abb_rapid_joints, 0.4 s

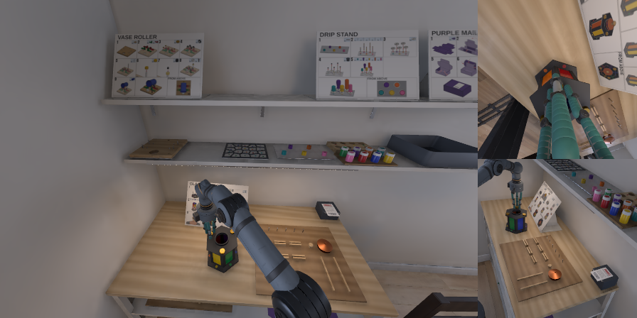R joints -14 -26 66 47 -22 79 -84, 602 358 157, 0 0 -100, 98 20 0, 31. Torso joints 852. Base. Camera 31 173 915, 88 5 -47, 5 -100 0
MoveAbsJ [-13.5,-26.1,66.3,47.3,-22.5,78.6,-84.0], vmax, fine, tool0;
g_MoveTo 30.8;
Set_torso [852.0];
Set_base [0.0,0.0,0.0];

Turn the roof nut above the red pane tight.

MoveAbsJ [-13.4,-26.2,66.1,47.6,-22.1,78.2,-138.6], vmax, fine, tool0;
